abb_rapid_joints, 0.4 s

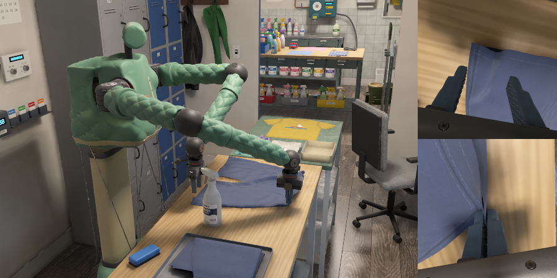R joints 91 27 -120 68 -76 62 -53, 957 -215 881, 0 3 -100, 100 -1 0, 3. L joints 99 -9 -118 99 94 -60 104, 536 -303 931, 0 0 -100, 1 100 0, 51. Torso joints 782. Base. Camera 1238 -2026 1861, -32 88 -35, 94 33 -3
T_ROB_R: MoveAbsJ [90.7,27.3,-119.7,67.9,-76.3,61.6,-52.7], vmax, fine, tool0;
T_ROB_R: g_MoveTo 3.0;
T_ROB_L: MoveAbsJ [98.6,-8.6,-117.9,99.4,93.9,-60.1,104.1], vmax, fine, tool0;
T_ROB_L: g_MoveTo 51.3;
Set_torso [781.6];
Set_base [0.0,0.0,0.0];

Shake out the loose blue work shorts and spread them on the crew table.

T_ROB_R: MoveAbsJ [90.7,27.3,-119.7,67.9,-76.4,61.5,-52.6], vmax, fine, tool0;
T_ROB_R: g_MoveTo 0.0;
T_ROB_L: MoveAbsJ [97.3,-9.2,-118.8,98.4,92.8,-59.6,104.4], vmax, fine, tool0;
Set_base [0.0,0.1,0.0];
